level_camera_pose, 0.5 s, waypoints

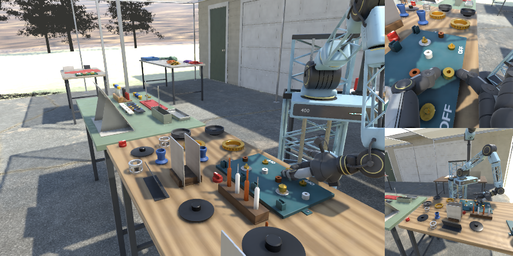R 350 470 843, -57 45 68, 77 0 64, 34, tips 0 -30 176, 30 123 158, 0 27 178, -30 124 157. Base. Camera 1362, -1 33 94, 100 3 0
R588618461443545568577500564034t500500500i500500500m500500500r500500500 B500500500

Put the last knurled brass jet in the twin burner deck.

R587618461443545568577500564027t500504500i500502498m500495500r500501500
